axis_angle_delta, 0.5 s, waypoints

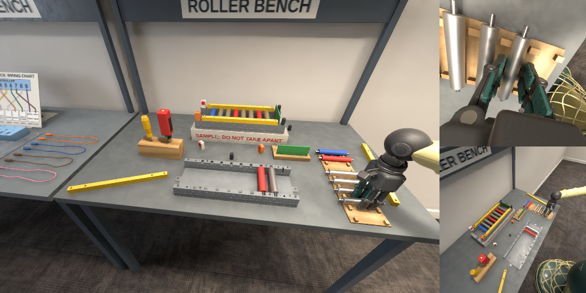R 617 -359 33, -2 0 -100, -99 -13 2, 33. Base. Camera 134 21 543, 77 20 -61, 25 -97 0

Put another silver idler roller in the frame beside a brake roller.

position: 0.0 0.1 0.6; rotation: -0.95 -0.31 -0.06 0.2; gripper: 0.0
base: 0.0 0.0 0.0
